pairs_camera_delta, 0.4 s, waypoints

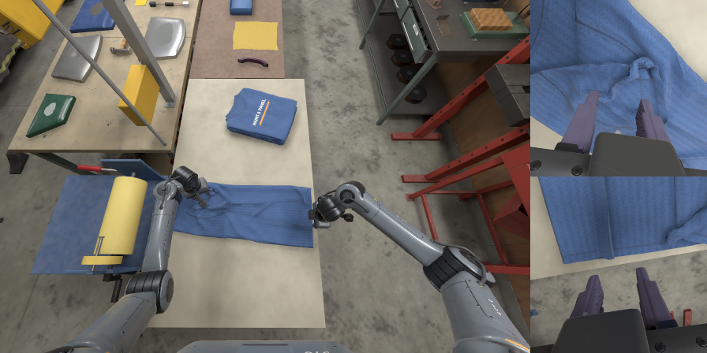R 206 175 845, 0 36 93, 0 -93 36, 40. L -278 82 914, 1 36 93, 92 -37 14, 45. Base. Head 0 69. Camera 980, 0 -36 -93

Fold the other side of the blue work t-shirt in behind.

R: position x=-8 y=+23 z=+31 rotation rx=+0.0 ry=-0.1 rz=+0.0 | L: position x=+6 y=-20 z=+14 rotation rx=+0.1 ry=-10.0 rz=-24.7
